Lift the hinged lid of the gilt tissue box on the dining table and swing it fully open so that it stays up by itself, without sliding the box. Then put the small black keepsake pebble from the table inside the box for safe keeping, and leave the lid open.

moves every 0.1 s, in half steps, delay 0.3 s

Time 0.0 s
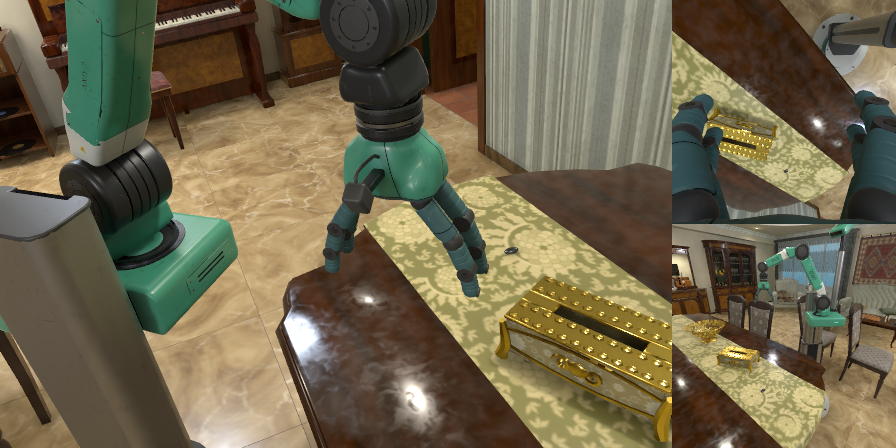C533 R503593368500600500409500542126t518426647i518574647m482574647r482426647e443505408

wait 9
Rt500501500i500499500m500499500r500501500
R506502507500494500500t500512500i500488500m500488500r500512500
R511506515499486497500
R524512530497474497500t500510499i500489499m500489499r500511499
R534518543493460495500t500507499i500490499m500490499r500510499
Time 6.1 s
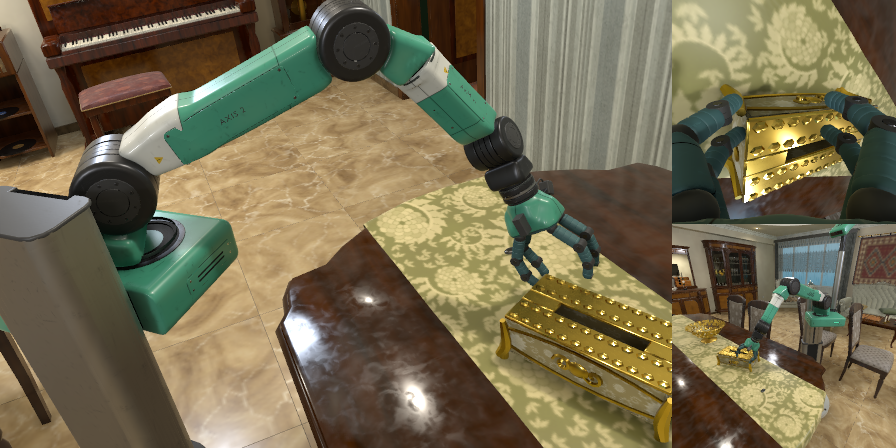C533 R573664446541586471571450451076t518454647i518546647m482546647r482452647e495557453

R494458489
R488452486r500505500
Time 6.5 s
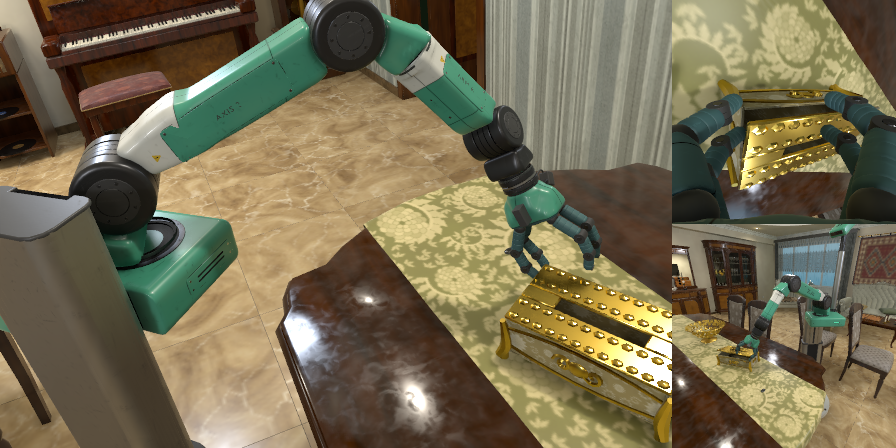C533 R572659445541586471571450451076t518454647i518546647m482546647r482452646e493552452

R471450471
R465452466
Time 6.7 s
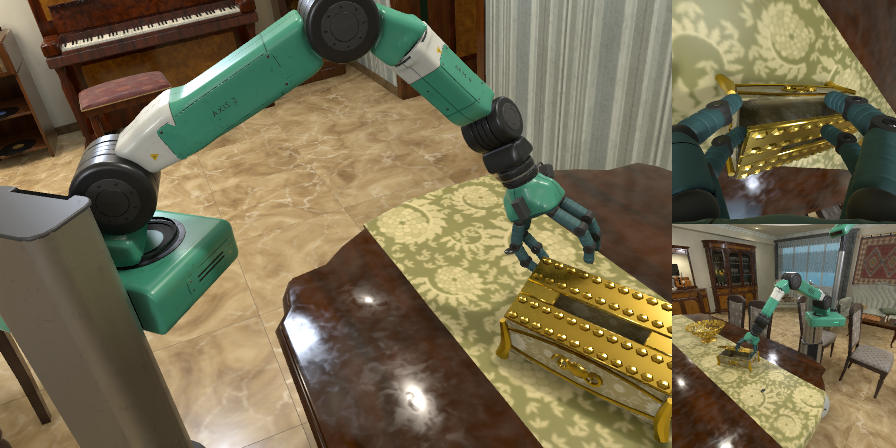C533 R571653443541586471571449451076t518454647i518546647m482546647r482454647e490546450

R461460460
R456466455
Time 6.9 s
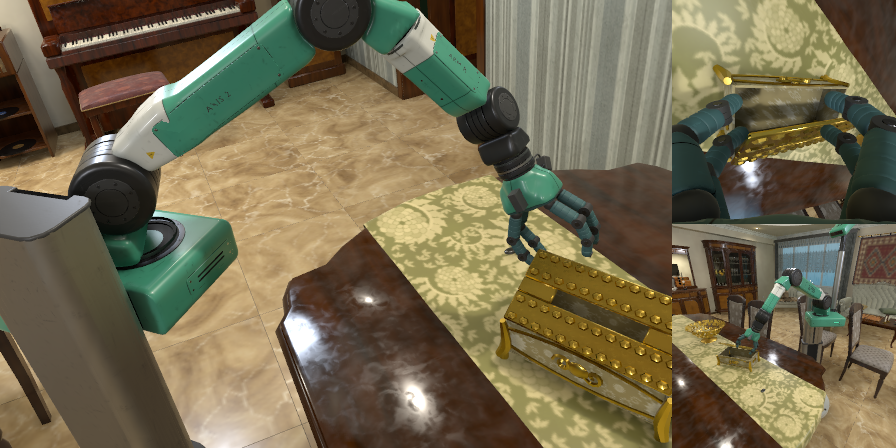C533 R569649441541586471571449451076t518454647i518546647m482546647r482454646e489543449

R455476457r500501500
R455484457
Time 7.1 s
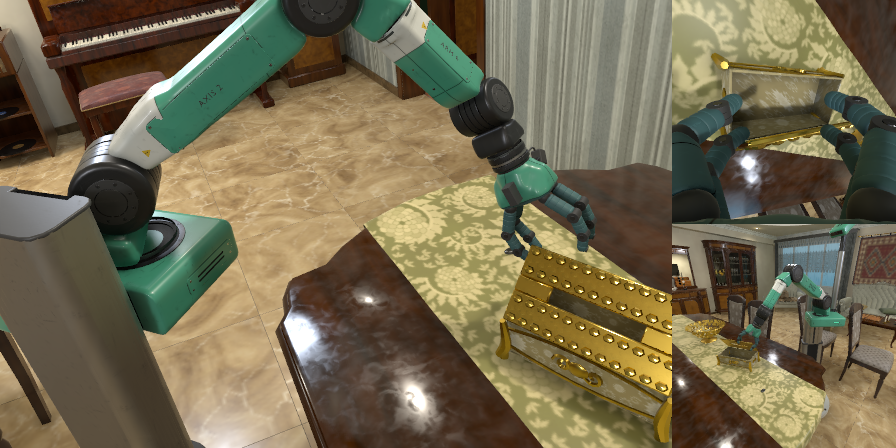C533 R566644438541586471571449451076t518454647i518546647m482546647r482455647e486538447

R458492461r500499500
R465498464
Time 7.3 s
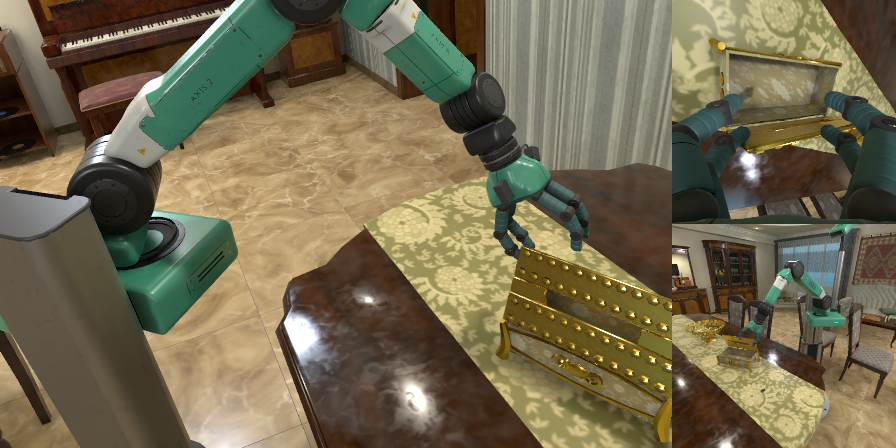C533 R562641434541586471571449451076t518454647i518546647m482546647r482456647e483533444

R470502472r500498500
R479502478
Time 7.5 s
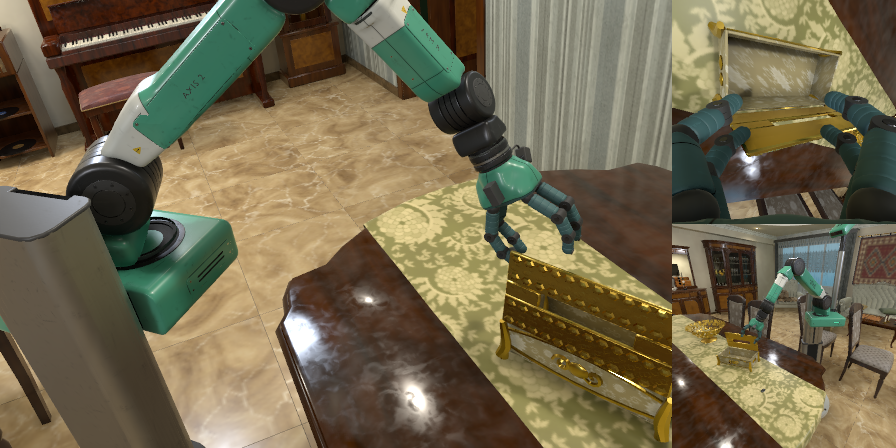C533 R557639429541586471571449451076t518454647i518546647m482546647r482456647e480529442

R486502488
hold
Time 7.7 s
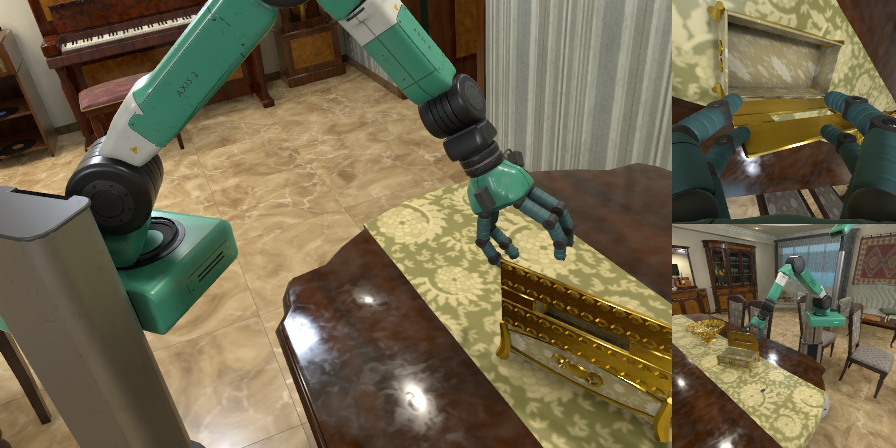C533 R553638425541586471571449451076t518454647i518546647m482546647r482456647e478526439

R498502499
hold
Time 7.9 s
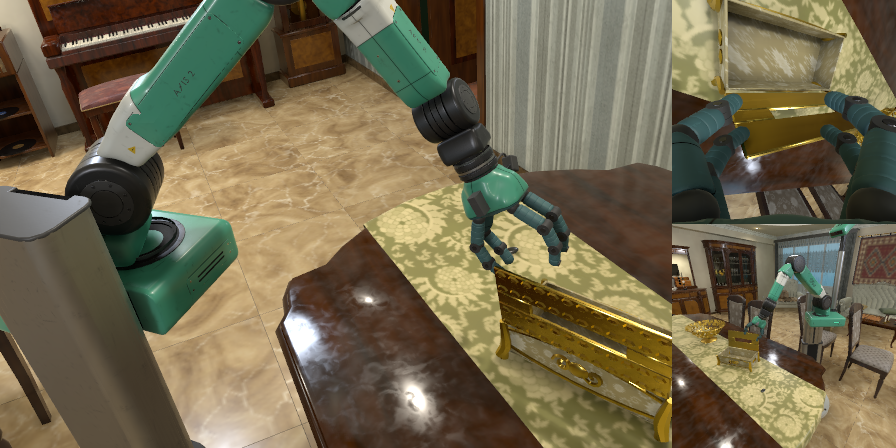C533 R551638423541586471571450451076t518454647i518546647m482546647r482455647e477526438

hold
R504498510t500507494i500488486m500488486r500512486
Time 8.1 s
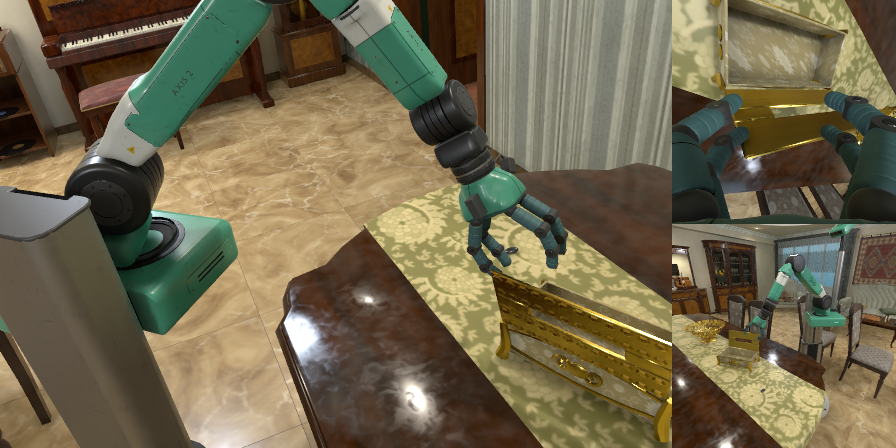C533 R550639423541586471571450451076t518454647i518546647m482546647r482455647e477526438

R508498523499498502500t500512488
R515504543496486505500t500513485i500488486m500488486r500512486
R518514560491472511500t500510490i500490494m500490494r500510494
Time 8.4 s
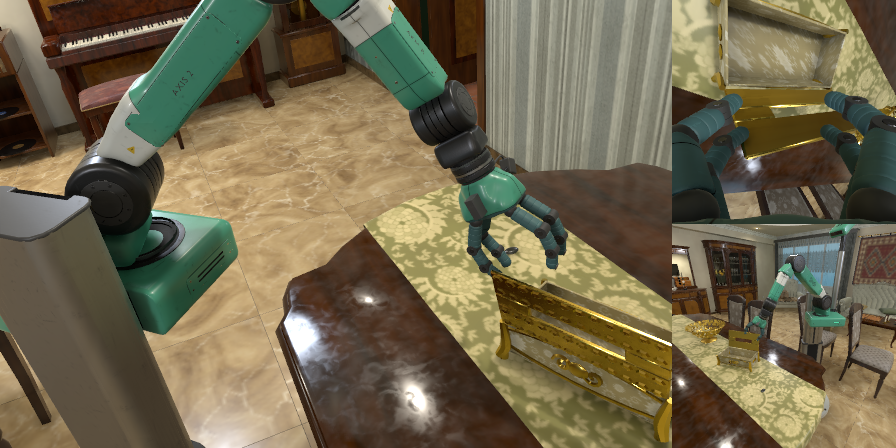C533 R550639423541586471571450451075t518454646i518545646m482545646r482455646e477526438

R520526576486456518500t500506495i500491497m500491497r500509497
R523530584484442522500t500504498i500495499m500495499r500506499
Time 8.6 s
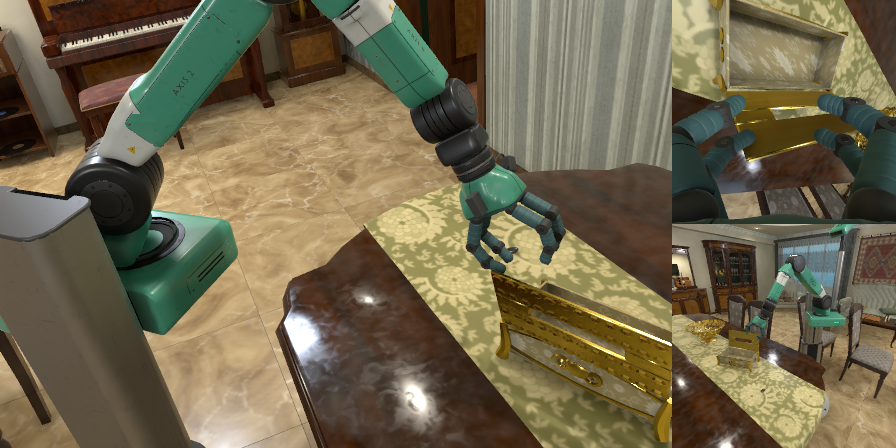C533 R551638425541586471572450452058t518461641i518535637m482535637r482465637e477526439

R522534583484434523500t500505500i500496500m500496500
R519534578484432522500t500503501i500499500m500499500
